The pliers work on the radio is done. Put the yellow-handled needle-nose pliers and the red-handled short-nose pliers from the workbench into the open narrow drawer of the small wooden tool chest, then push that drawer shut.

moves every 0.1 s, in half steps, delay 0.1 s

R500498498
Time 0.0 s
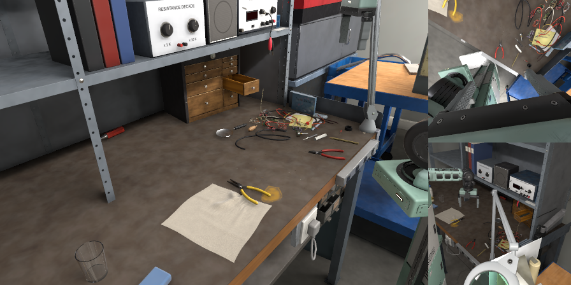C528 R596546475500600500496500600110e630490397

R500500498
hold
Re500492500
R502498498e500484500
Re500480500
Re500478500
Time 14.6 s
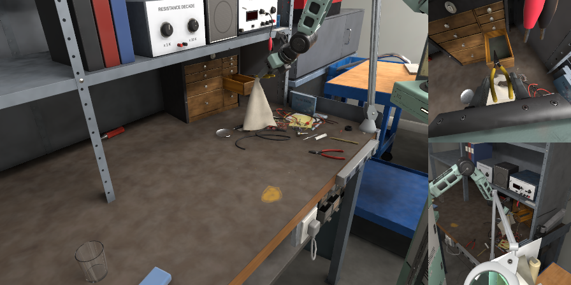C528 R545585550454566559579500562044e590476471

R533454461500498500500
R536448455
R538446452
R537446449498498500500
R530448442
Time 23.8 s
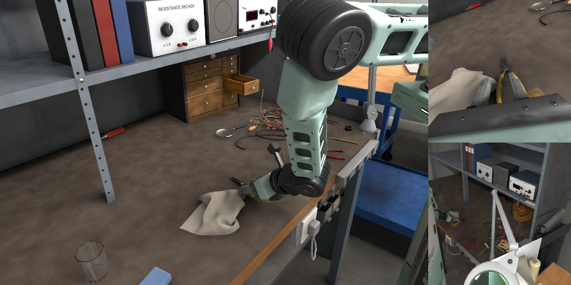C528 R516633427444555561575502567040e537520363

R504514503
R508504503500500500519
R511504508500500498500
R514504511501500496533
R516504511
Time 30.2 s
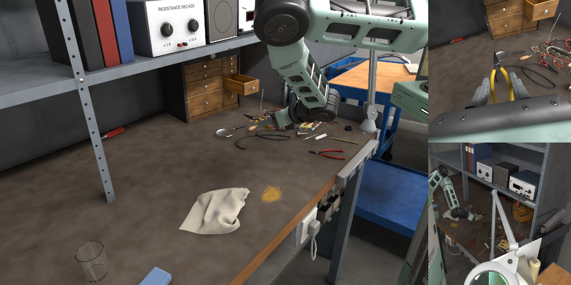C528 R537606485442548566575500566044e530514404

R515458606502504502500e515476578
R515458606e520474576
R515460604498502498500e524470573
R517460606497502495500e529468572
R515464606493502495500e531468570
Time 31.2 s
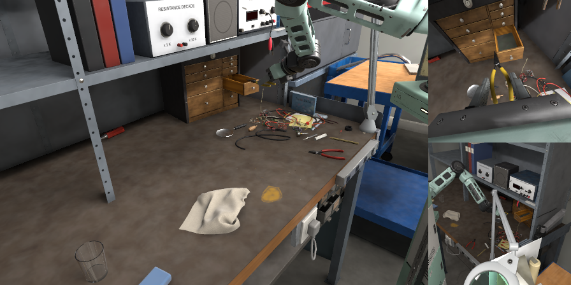C528 R543588540449559563578500563044e544499442

R512480553491502492500e527488535
R506488525e513494516
R505494509
R502498500500500500500
hold
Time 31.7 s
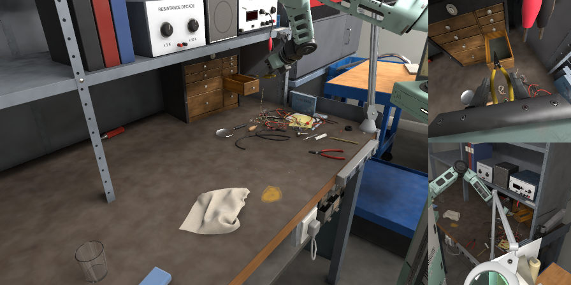C528 R545585550453564560579500562044e550496450

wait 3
R501496496
hold
R501496496
hold
hold
R484504513
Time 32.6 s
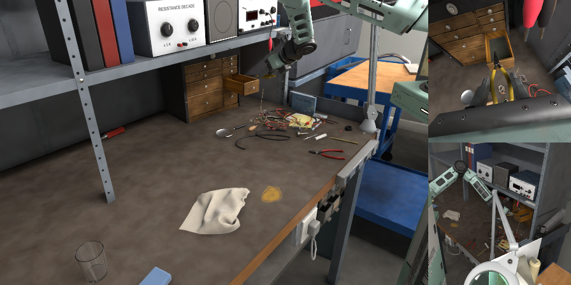C528 R545585550453565560579500562044e550496450

R464514531
R445522548
R438526557498500500500
R435520560
R445514560e511546534
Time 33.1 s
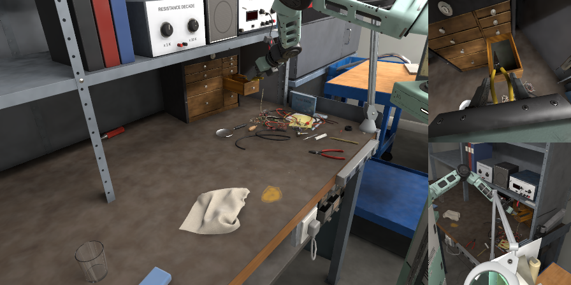C528 R533591561453565559579501562044e551502455

R466506555
R483506552502500500500
R494504548
R495508542
R492516533
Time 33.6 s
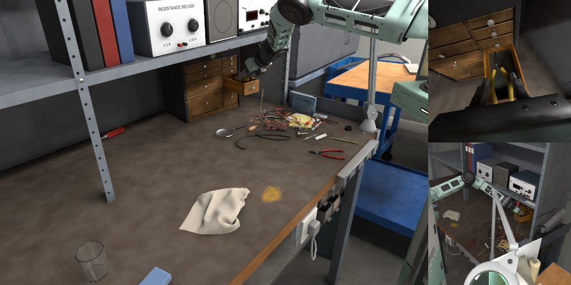C528 R525594575453565559579500562044e555512464

R492530523
R491536515498500500500
R494536509496500497500
R499534504495500495500
R500530500495500495510
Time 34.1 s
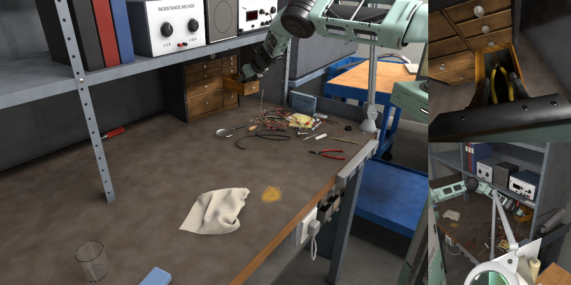C528 R523602580454567558579500562044e559522470

R500518498497500495507
R502506498498500498500
hold
hold
hold
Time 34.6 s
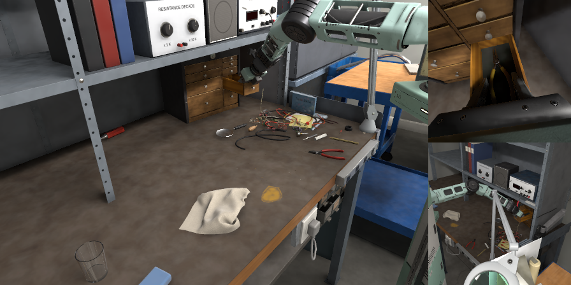C528 R523606580456569557579500562051e560525472

hold
hold
R508476491505500505500
R513456484509500508500
R517438481512500510500
R515438480511500510500e481454470
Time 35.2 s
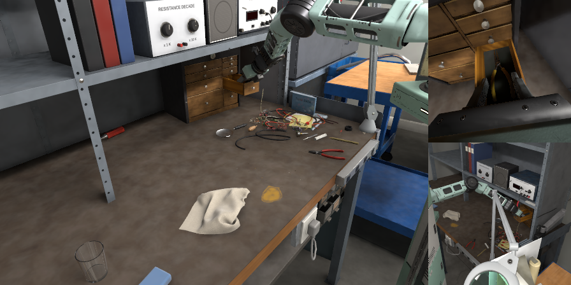C528 R524601578453566559579500562051e559521470

R509446469511500508500
R502462452509498506500
R515474436507500505500
R535482425
R553486415498498498500
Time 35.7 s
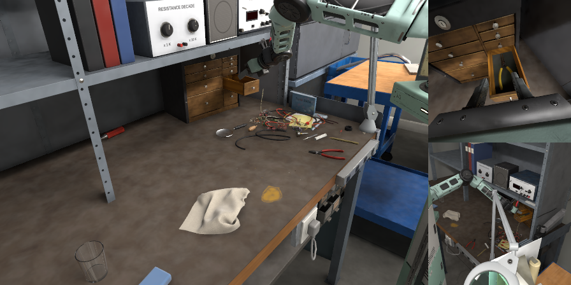C528 R528590567450558564579500562051e552510460

R561490411493496493505e487454459
R565494414486492486500e497450467
R563498413479486478509e508446477
R564498419476484476500
R559500423474484473505
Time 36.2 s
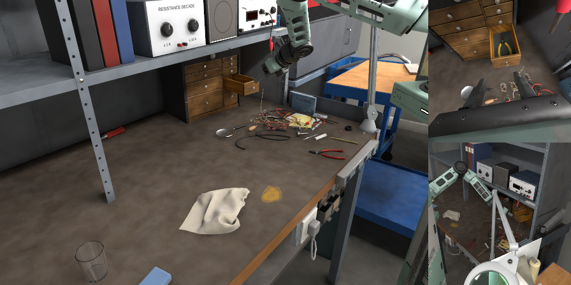C528 R543589546453569555574498567060e550497450

R560502421474484473500
R560502419474482473504
R567506414476482476500e509470483
R572510411479480478503e505478485
R572520407484480485500
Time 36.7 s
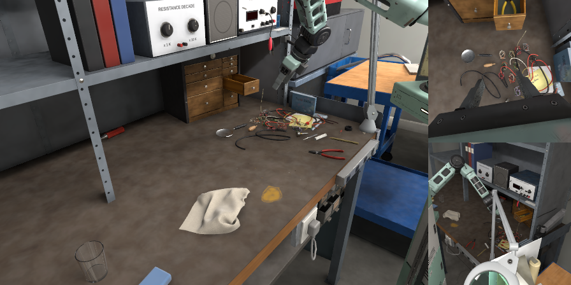C528 R558590525463587532563498578072e554486446

R570524408489478492500
R566532410494478501500
R563536413499480508500
R563540415504480515500e514530549
R558544418507480521503e515548565
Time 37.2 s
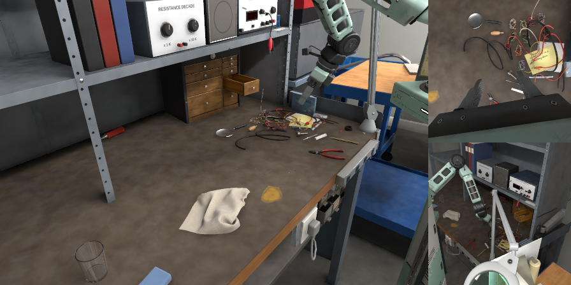C528 R575598503460589521548501588072e556484448

R556548420510480526500e526572585
R555548424513482529500
R555548424515482531500
R550544429513484529500
R540534442511486522500
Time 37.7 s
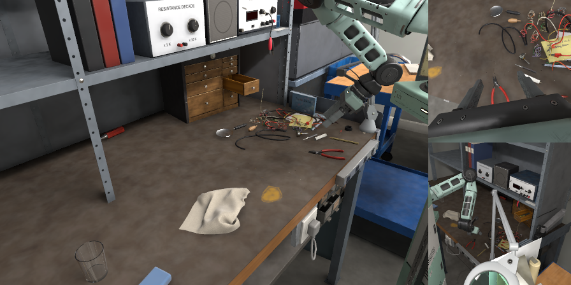C528 R589611483437574521532501595075e565503470

R527522460508490515500e560558555
R514510478503494509500e545520532
R508504489e532500517
R503500494500498502500e513494508
hold
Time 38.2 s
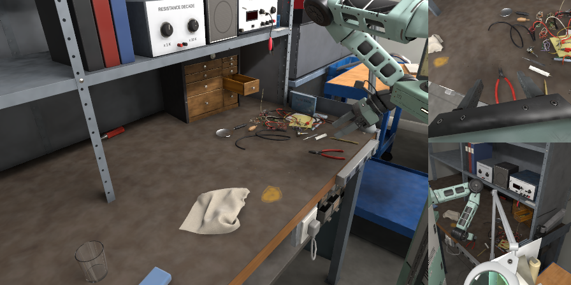C528 R594615476429567520527500596075e578516483

hold
hold
R498516498501500504500
R498536498503500507500
R498554500504500511500e548552530
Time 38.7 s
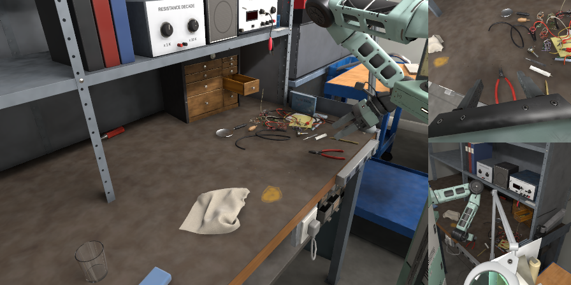C528 R594617476427565520526500596075e579517484

R496562499504500513500e561558533
R498562500504500513500
R498558498503500509500
R500546498501500504500
R500534498
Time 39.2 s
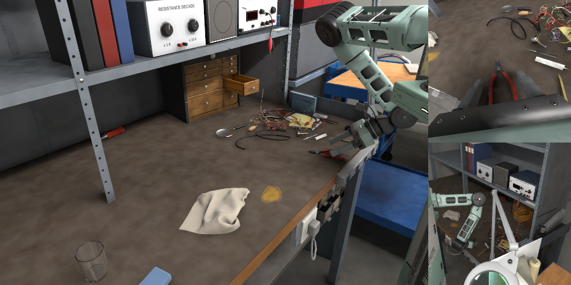C528 R593633476421558521526500596075e590533490

R500518500
hold
hold
R500504498500500500460
R500504498500500500460
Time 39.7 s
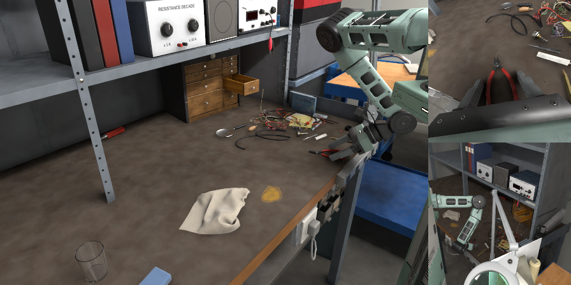C528 R593636476421557522526500597075e591537491

R500504498500500498460
hold
R500504500498500498460
R500504500500500498460
R500504500500500498490
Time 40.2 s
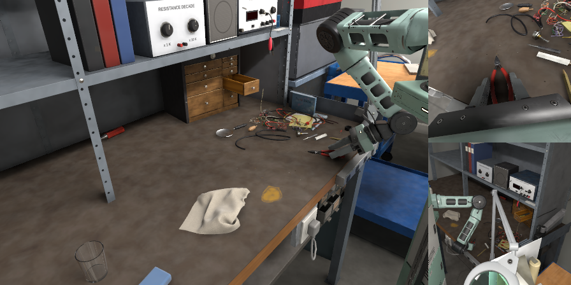C528 R593636476420557522526500597043e592537491

R500504500500500498490
R500504500500500498490
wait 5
R500480502
R495452505
R482426521500506500500
R471418540498512500500
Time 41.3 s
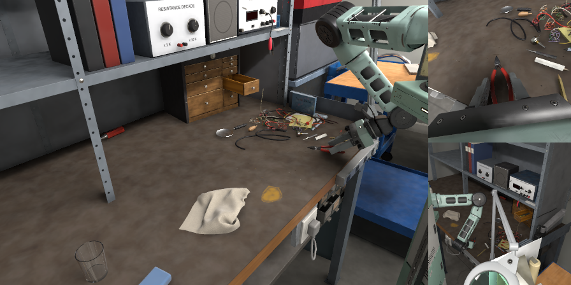C528 R592630477421557522526500596043e590533490

R457426564498516500500
R447440576500520498500
R441448584500522498500
R441450585500522500500
R441450585500522500500
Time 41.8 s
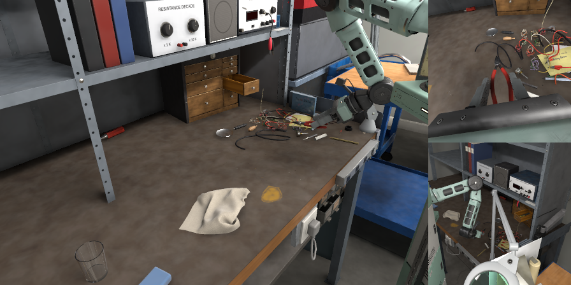C528 R580614496426559534542500591043e583507483

R441450585500524498500
R441452584500524498500
R441452585500522498500
R441452585498522500500e479454456
R443450584498522500500
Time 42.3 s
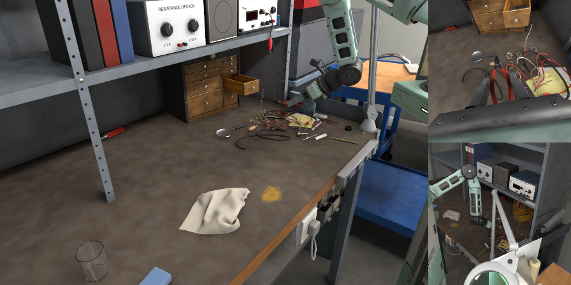C528 R564602518435560547559500581043e577489472

R443450584500524498500
R443448584500524498500
R444452582500522498500
R449454577500520498500
R460464560500516498500
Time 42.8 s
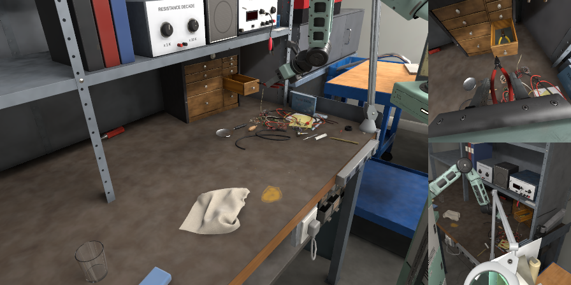C528 R549590540447561558574500567043e573481464

R473472542500512500500
R486484522
R495492507
hold
hold
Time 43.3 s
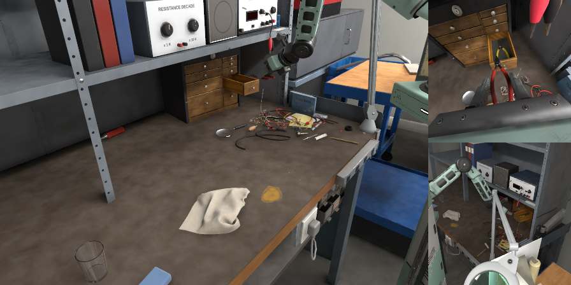C528 R543586548451562562578500562043e572480462

hold
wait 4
R488504514
R472512534
R455522553500502500500
R445526560
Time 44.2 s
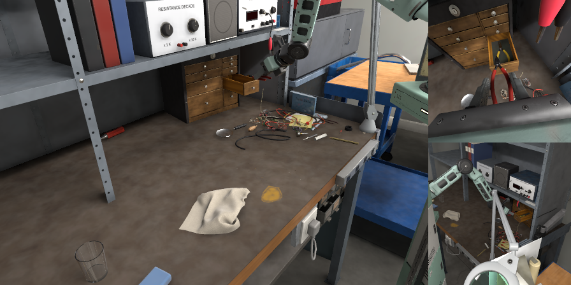C528 R540588553451562562578500562043e572483464

R441522563
R449514561502500500500
R466506555
R477502551
R492500547
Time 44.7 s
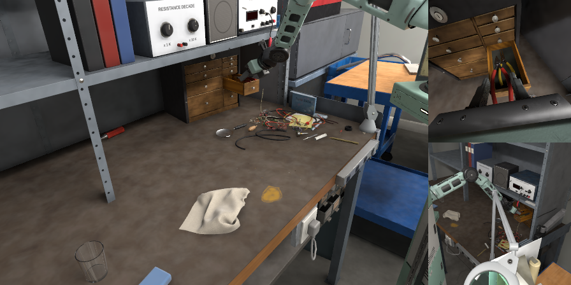C528 R527593569452562562579500561043e572496472

R497502542
R496510536500500500500
R491520527498500500500
R491532519498500498500e512544522
R492538511496500497500e509546520
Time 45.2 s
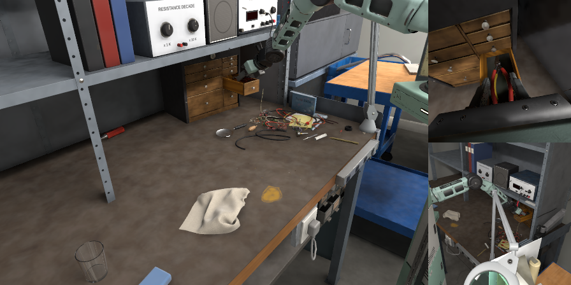C528 R525596579452562562579500561043e578505480

R495538503494500497500
R500530502494500497510
R500514500498500498506
R502504498
hold
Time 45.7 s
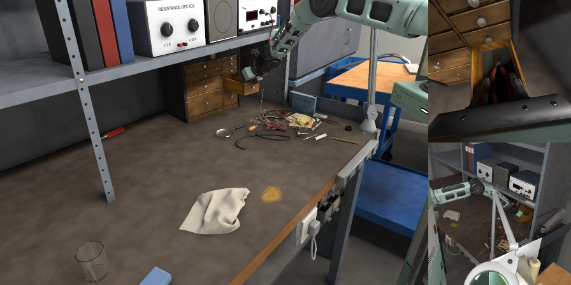C528 R523604580454565560579500561043e582514485

hold
hold
hold
hold
R508480491502500502500
R513458484503500505500
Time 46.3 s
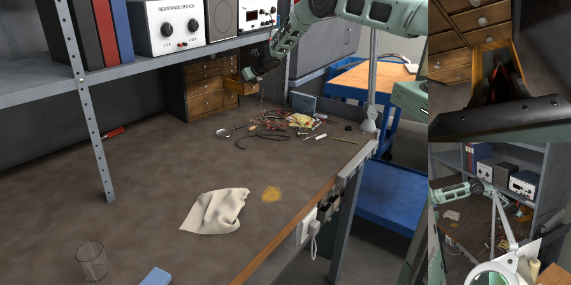C528 R523604580454565560579499561049e582514485

R517440481507500505500
R516440474509500506500
R509454461509500506500
R503470446507500507500
R520484430505500505500
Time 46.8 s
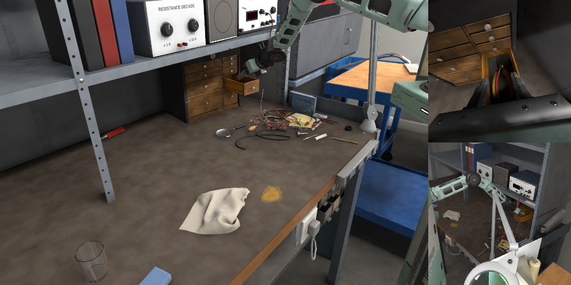C528 R526593575451560563579500561049e574501476

R543494424506500503494
R554520434505500505500
R553542452507500505489
R540550478507500505500
R523542496
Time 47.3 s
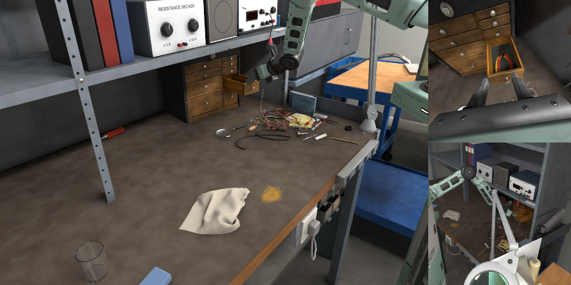C528 R535595559448554566579500561043e567495468

R510526502502500502500
hold
hold
hold
hold
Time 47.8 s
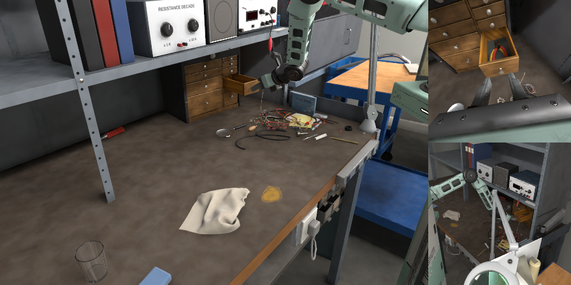C528 R538601559447552567579500561038e566501470

hold
R492504511502500502500
R482508525504500503500
R479508531504500503500
R477500531
R471498538
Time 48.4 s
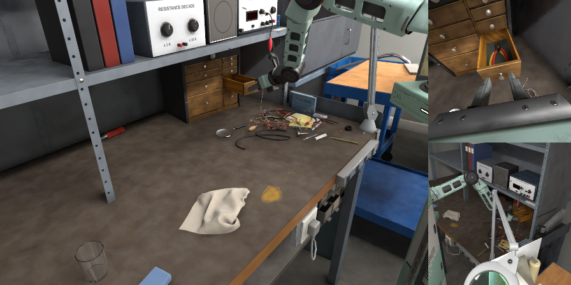C528 R535603563447550568579500561038e566505472

R462496546
R457496554
R456496556
R456496556
R457498554
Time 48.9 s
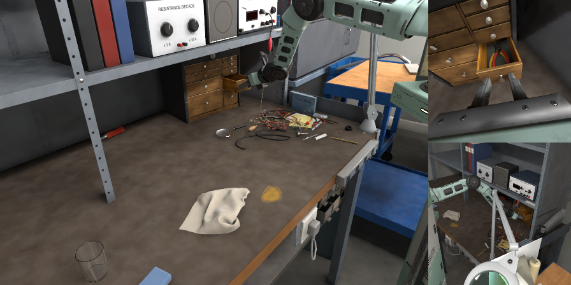C528 R526603575447550568579500561038e568513476

R455496553
R459498552
R466496543
R474496532
R480494523500498500500
